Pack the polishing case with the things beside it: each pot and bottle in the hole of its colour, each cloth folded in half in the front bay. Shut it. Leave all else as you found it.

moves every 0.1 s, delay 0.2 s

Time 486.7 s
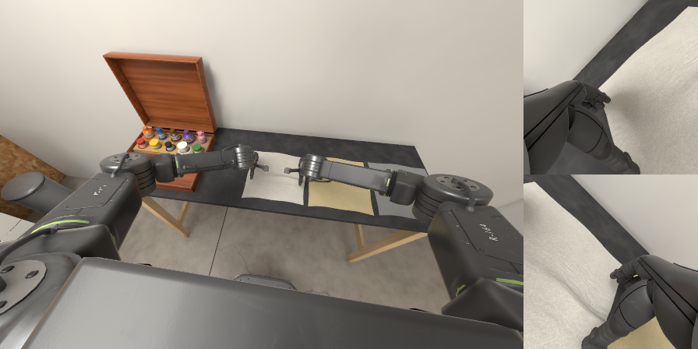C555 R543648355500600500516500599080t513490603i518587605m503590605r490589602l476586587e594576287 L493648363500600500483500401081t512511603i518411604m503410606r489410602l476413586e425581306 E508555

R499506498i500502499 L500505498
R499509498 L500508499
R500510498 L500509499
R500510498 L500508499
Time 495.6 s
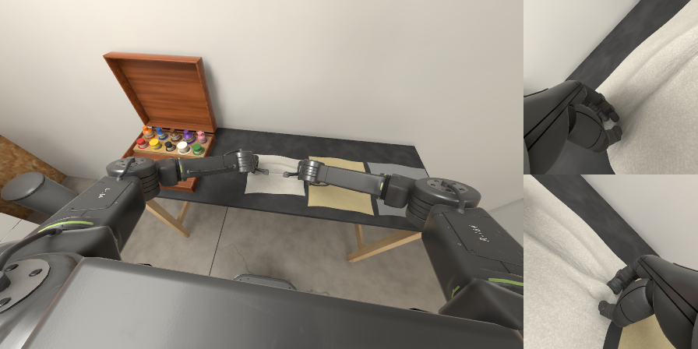C555 R543653355500600501516499599012t514532602i518548604m503566605r490552602l477554592e592579287 L493653364500600501483501401012t513467601i518449604m503436605r490446602l477444592e426584306 E508555

L499502497506499499500
Lt500499500
L499502498m500504499r500501500l500501500
Li500501500
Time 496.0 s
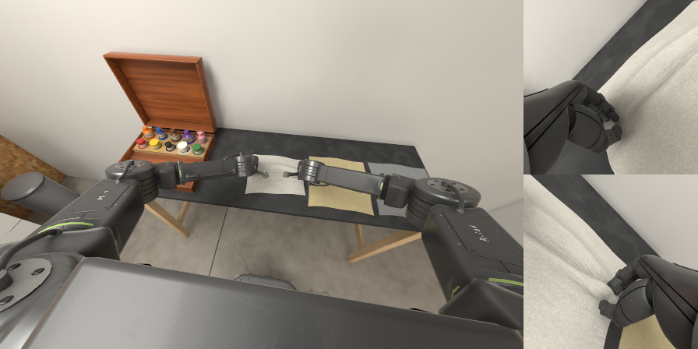C555 R543653355500600501516499599010t514533602i518547604m503564605r490552602l477553592e592579287 L493654363501600507483507402011t513467601i518449604m503438605r490446602l477444592e425585304 E508555

Lm500503500
Lt500500501
Li500501500r500501500l500501500
Lm500502500
Lt500499500i500501500r500502500l500502500
Lt500503501i500498501m501500500r500499500l500499501
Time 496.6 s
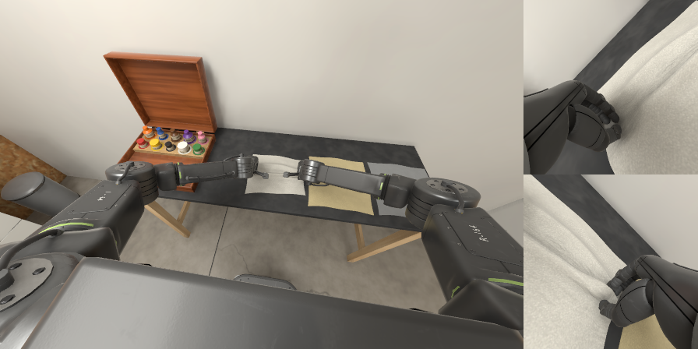C555 R543654355500600500516499599010t514533602i518547604m503564605r490552602l477553592e592579287 L493654363501600508484508402007t514465601i518450604m503441605r490447602l476445592e425586304 E508555

Lt499516504i500487503m500491501r499488501l500490502
Lt499530504i500475502m500482501r500478501l499479500
Lt499535503i500474500m500481500r500477500l500478497
Lt499537501i500482499
Lt499538498i500493499r500492499l501493497
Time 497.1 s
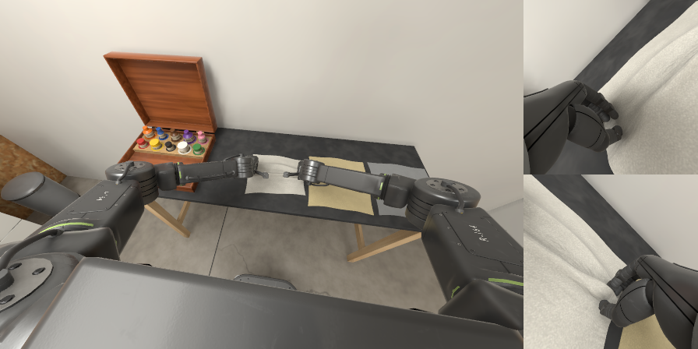C555 R543654355500600500516499599010t514533602i518547604m503563604r490552602l477553592e592579287 L493653364501600508484509402021t514469603i518438606m503434606r489436603l476435594e425586304 E508555

Lt500538496m500498500r500497499l501498499
Lt500537494l501500500
Lt500535493
Lt500531492
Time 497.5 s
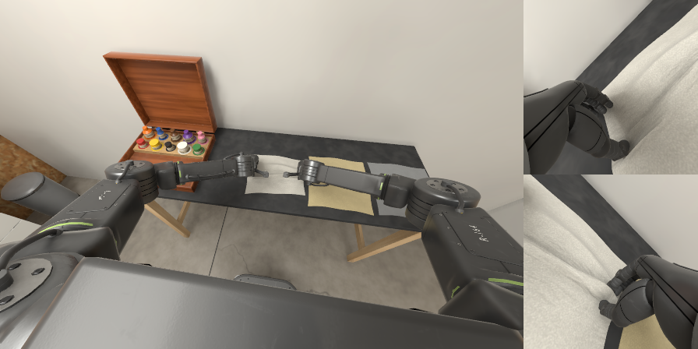C555 R543654355500600500516499599009t514533602i518547603m503563604r490552602l477553592e592579287 L493653364501600508484508402055t513488605i518421605m504421605r489421602l476420590e425585304 E508555

L499505496t500525491
Lt499515493
L499501497500501500500t499506497
Lt499496501
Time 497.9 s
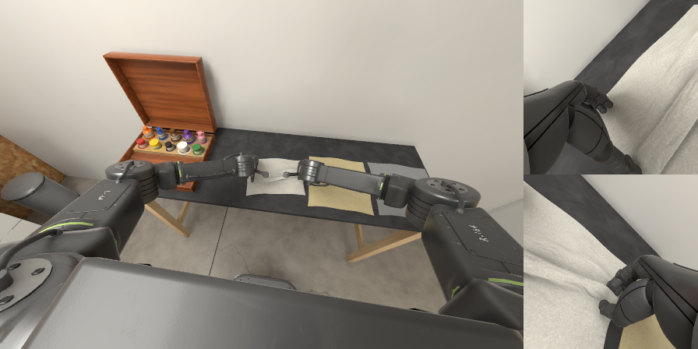C555 R543653355500600500516499599009t514533602i518547604m503563604r490552602l477553592e592579287 L493653363501600507484507402081t514516601i518421605m504421605r489421602l477421590e425585304 E508555

L500500499499500500500t499493503i500502500r500502500
L500501500499500500500t499486506i500504501m500502500r500506500l500504502
Lt500478508i500509501m500506500r500509500l500507502
L500502501499500500500t500482505i500498500m500499500r500498500l500498499
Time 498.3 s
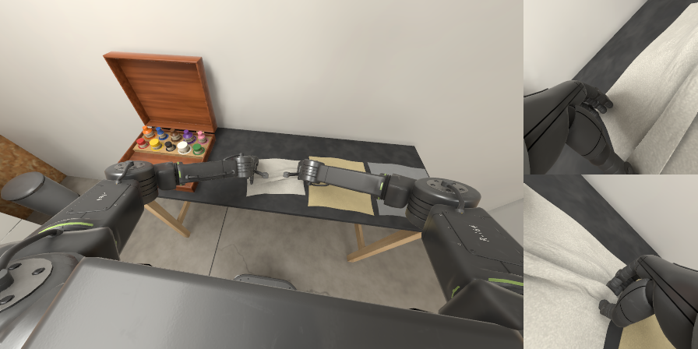C555 R543653355500600500516500599009t514533602i518547603m503563604r490552602l477553592e592579287 L493654363501600507484507402081t513520599i518422605m504421605r489421602l477421590e425585304 E508555

L499502501499500500500t500490504i500499500m499500500r500498500l500498499
L499503501499500500500t500488504i500501500m500501500r500502500l500501500
L499502501t500482505i500507500m500505500r500506500l500506501
Rm500496500 L500502500499500501500
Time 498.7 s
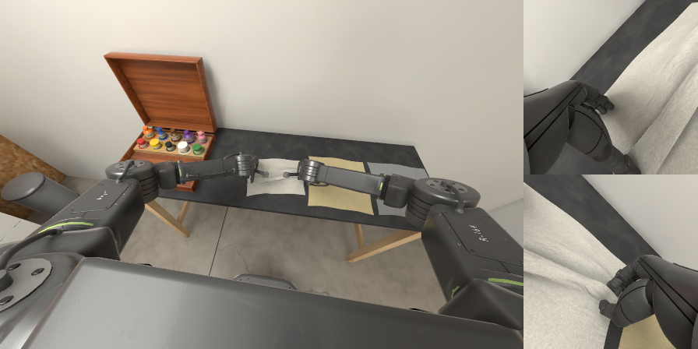C555 R543654356500600500516500599009t514533602i518547603m503562604r490552602l477553592e592579287 L493654363501600505484505401078t513513602i518424606m503422605r489424602l477423590e426585305 E508555

hold
L500502501i500503500m500503500r500502500l500501500
Rr500499500 Lt500486503
hold
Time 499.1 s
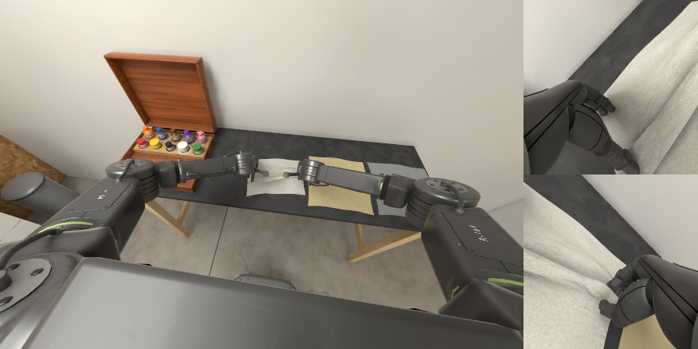C555 R543654356500600500516500599009t514533602i518547603m503562604r490552602l477553592e592579287 L493653363500600503484503401069t513509604i518430606m503426605r489429602l477428592e426585305 E508555

L499501500m500502500r500501500l500501500
Lt500489502m500502500r500502500l500502500
Lt500491502i500500499
Lt500493501r500502500l500502500
Lt500494501
Lt500495501i500499500
